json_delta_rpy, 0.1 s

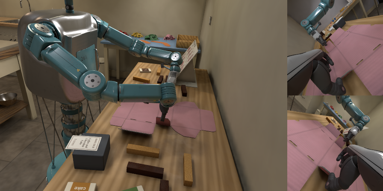R 572 -115 61, 1 9 -100, 0 100 9, 28, tips 16 17 106, 16 77 107, 6 43 74. L 573 131 60, 1 -10 -100, -1 100 -10, 30, tips 17 -16 107, 16 -77 107, 6 -44 74. Base. Camera 628 -916 576, -17 87 -46, 97 22 5

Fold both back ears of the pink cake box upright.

{"right": {"position": {"x": 0.2, "y": 14.0, "z": -1.3}, "rotation": {"roll": 2.0, "pitch": -0.2, "yaw": 0.2}, "grip": 0.26}, "left": {"position": {"x": -0.2, "y": -13.9, "z": -1.3}, "rotation": {"roll": -1.9, "pitch": -0.1, "yaw": 0.2}, "grip": 0.27}}
